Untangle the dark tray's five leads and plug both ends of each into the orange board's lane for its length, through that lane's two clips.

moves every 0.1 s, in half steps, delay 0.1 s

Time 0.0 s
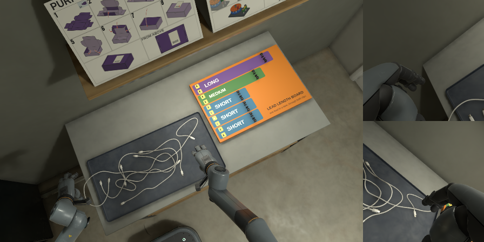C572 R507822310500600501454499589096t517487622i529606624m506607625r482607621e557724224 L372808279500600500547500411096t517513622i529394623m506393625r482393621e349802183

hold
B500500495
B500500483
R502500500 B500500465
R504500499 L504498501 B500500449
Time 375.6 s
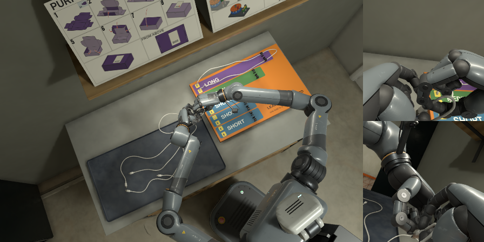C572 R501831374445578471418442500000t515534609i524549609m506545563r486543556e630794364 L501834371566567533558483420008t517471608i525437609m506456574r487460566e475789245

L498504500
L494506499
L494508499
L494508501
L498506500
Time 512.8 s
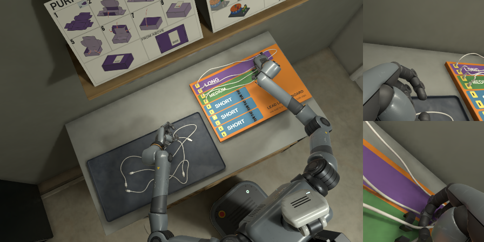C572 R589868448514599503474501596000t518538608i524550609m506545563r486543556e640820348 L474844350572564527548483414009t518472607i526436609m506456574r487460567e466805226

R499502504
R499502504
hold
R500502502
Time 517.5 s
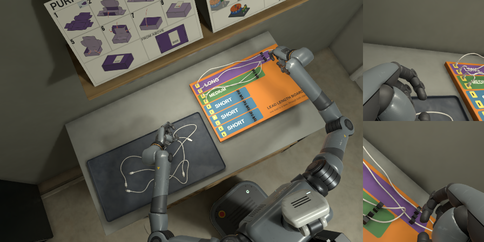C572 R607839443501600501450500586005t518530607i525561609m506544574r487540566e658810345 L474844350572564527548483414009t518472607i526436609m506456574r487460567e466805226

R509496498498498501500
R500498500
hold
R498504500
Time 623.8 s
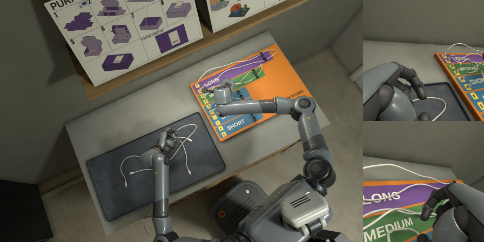C572 R539850408500600499540501591010t517528607i526565609m506544575r487540567e616796363 L477845343575564517536482408009t517472607i526435609m506456575r487460567e470815223

R559442483498466500500
R570456484498458500500
R575470485500452500500
R582486484500450500500
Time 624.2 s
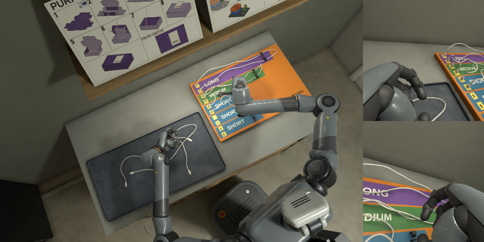C572 R552839404500600499512501599010t517528607i526565609m506544575r487540567e636787362 L477845343575564517536482408009t517472607i526435609m506456575r487460567e470815224

R581496486498452501500
R568502489498460501500
R551502494500470500500
R525502498500484500500
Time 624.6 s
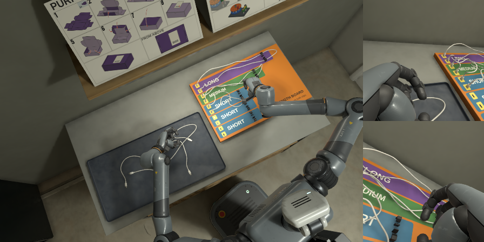C572 R569837402500600499479501598010t517528607i526565609m506544575r487540567e659774352 L478844343575564517536482408009t517472607i526435609m506456575r487460567e470815224

R506500499
hold
hold
R496508501498510508500t500502500i500498500
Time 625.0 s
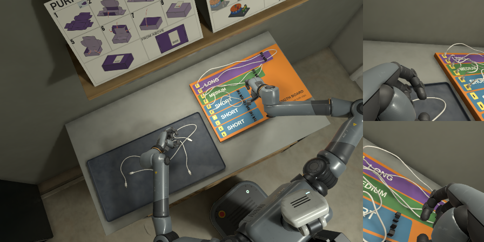C572 R570838401500600499475501597010t517528607i526565609m506544575r487540567e662770349 L477845343575564517536482408009t517472607i526435609m506456575r487460567e470815224

R489518502498520518500t500502499i500498499r500500499
R483526502500530527500t500502500i500498500r500500499
R479532503500536533500t500502499i500498499
R479534503500538535500t501504499i500496498m500500497r500500498
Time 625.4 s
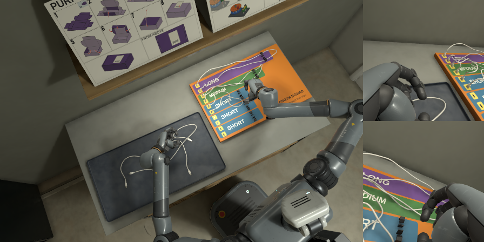C572 R567842402485599500492499600007t517530607i525563609m506544575r487540566e662773350 L478845342575564517536482408009t517472607i526435609m506456575r487460567e470815223

R481534502498538534500t500499500i500499500m500499500r500500501e496532507
R482538500498530526500t500501500i500498500m500500499r500501500e490534506 Le500500498
R484542500500520518500t499499501i500502501m500500502r500500501
R489540502500510510500t500500501
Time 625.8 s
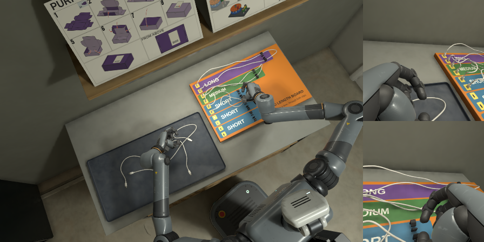C572 R562850402464593505517501599005t517531607i525560608m506544574r487540566e660781351 L478845342575564517536482408009t517472607i526435609m506456575r487460567e470815223

R494534501i500502501m500500501
R498522500
hold
hold
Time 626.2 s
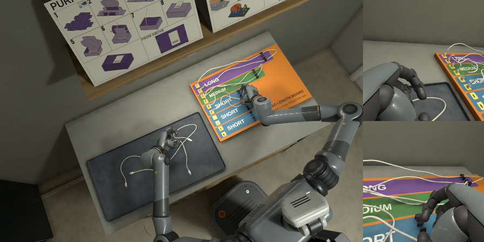C572 R561856403462592506519501598006t517531608i525562609m506544575r487540566e659787352 L478845343575564517536482408009t517472607i526435609m506456575r487460567e470815223

hold
R496520501t500499500
R489540502
R491542502500502500500
R496532501
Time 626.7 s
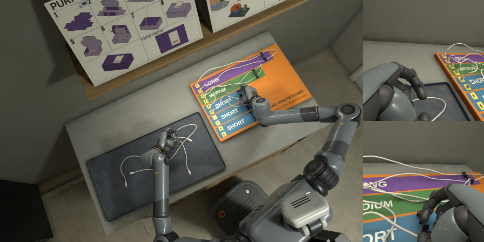C572 R560860403462592506519501598006t517530608i525562609m506544575r487540566e657790352 L478845342575564517536482408009t517472607i526435609m506456575r487460567e470815224

R500518500
R500504498
hold
hold
